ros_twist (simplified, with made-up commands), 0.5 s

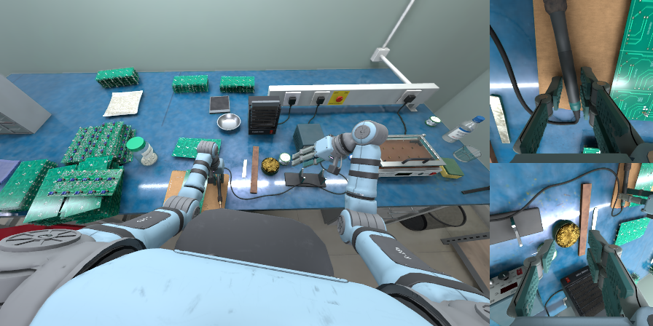R 456 -151 221, 13 49 -86, -6 87 48, 44. L 426 191 28, -2 -4 -100, -13 99 -3, 24. Camera 90 10 733, 54 8 -84, 15 -99 0

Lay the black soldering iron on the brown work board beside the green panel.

right_twist: {linear: {x: 0.000, y: 0.000, z: 0.000}, angular: {x: 0.00, y: 0.00, z: 0.00}}
right_gripper: {position: 0.044}
left_twist: {linear: {x: -0.001, y: -0.001, z: 0.009}, angular: {x: 0.00, y: 0.00, z: 0.00}}
left_gripper: {position: 0.036}
